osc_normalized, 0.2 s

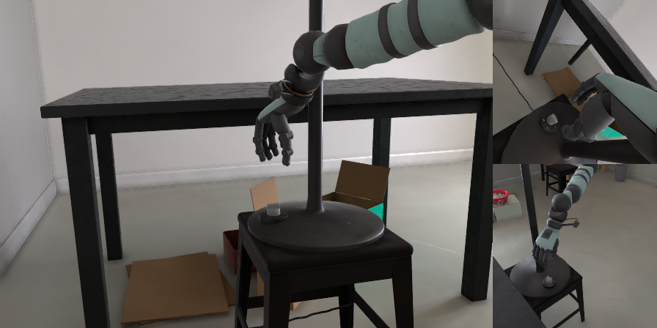R 460 234 572, 3 -7 -100, 92 40 0, 50, tips 15 14 124, 23 79 126, 5 80 125, -14 80 122, -35 80 109. Base. Camera -429 487 769, 95 -20 -22, -21 -98 -2

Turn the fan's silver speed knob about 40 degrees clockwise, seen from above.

[0.001, 0.000, -0.109, 0.000, 0.000, 0.000, -0.05, 0.000, 0.000, 0.000, 0.000, 0.000, 0.000, 0.000, 0.000, 0.000, 0.000, 0.000, 0.000, 0.000, 0.000, 0.000, 0.000, 0.000, 0.000]
